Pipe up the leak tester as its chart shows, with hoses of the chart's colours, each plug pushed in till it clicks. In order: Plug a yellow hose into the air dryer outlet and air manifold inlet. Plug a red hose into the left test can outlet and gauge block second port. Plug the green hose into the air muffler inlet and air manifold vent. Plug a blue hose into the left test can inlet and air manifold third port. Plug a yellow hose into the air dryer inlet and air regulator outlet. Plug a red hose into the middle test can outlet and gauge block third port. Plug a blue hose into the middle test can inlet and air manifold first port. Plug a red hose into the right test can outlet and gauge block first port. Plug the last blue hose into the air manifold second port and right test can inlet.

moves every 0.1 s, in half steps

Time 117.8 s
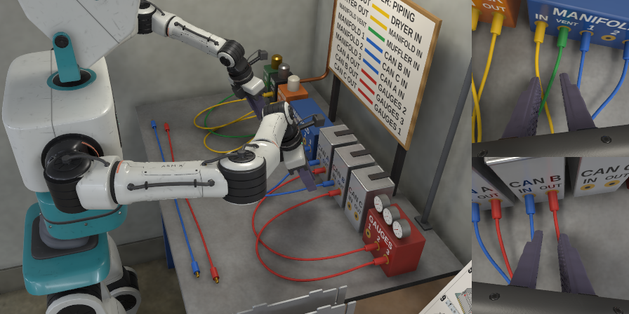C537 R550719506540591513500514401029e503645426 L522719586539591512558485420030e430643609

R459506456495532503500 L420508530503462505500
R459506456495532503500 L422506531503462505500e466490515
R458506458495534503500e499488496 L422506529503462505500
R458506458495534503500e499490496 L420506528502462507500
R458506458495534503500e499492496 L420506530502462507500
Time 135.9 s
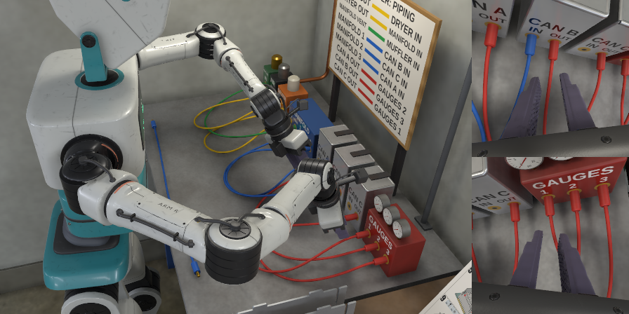C537 R564720465537589527500529404023e499648384 L551720510550586489551460424030e482649581

R461506493493530503500 L432506588506470511500
R460504495493530503500 L432506590506468511500e465488551
R461504493493530505500 L432506590507468509500e466486545
R461504493493530505500 L430506588507470509500e462492546
R459504493493530503500 L430506588506470511500e460494544
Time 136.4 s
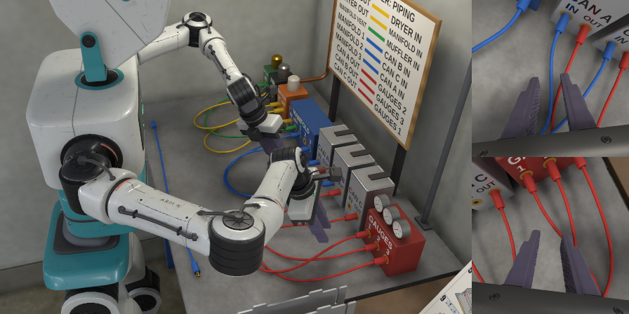C537 R553721463540591510471522407030e501646386 L532721535544590506574469440030e472647595

R459504493491530503500 L430504590506470511500e459496540
R459504493491530505500 L430504588506470511500e454494543
R458506495493530505500 L430506588506468511500e453494541
R459506493493530503500 L430508588506468511500e451496536
R459506493493530503500 L430506588506470511500
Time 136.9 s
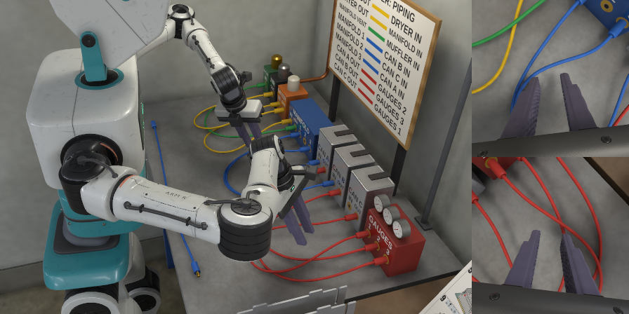C537 R541722461538592492445515418030e504645393 L513722559531592522590479463030e458646608

R456504495493530505500 L428504587506470511500
R456504495493530505500 L428506587506470511500
R457504493493530505500 L429506585506470511500
R457506493491530505500 L429506583506470511500
R456506495491528503500 L429504583508470512500e435500521
